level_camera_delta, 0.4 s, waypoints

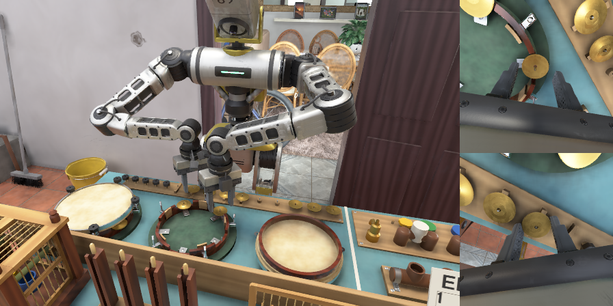R -122 570 797, 0 100 0, -90 0 -44, 43. L -25 540 666, 0 100 0, 90 0 44, 54. Base. Camera 1398, 0 48 88, 100 0 0

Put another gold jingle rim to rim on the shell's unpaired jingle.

R511452485500505500490 L570470515500500500500 B500500500
